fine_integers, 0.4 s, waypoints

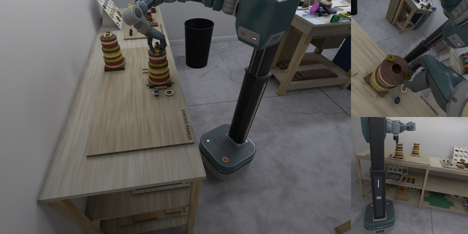R 469 -257 1101, 0 0 -100, -99 11 0, 19, tips 15 30 124, 24 64 125, 6 63 125, -10 40 66, -21 39 59. Base. Camera 891 630 1584, -36 -60 -71, -85 52 -1
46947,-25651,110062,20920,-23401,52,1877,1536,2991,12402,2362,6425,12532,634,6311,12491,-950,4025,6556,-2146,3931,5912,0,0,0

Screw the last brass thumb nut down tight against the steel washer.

46955,-25734,109950,18737,-25202,73,152,1766,5369,11550,2137,5068,12123,558,5174,12049,-945,4023,6032,-2043,4032,5536,-9,-5,-2
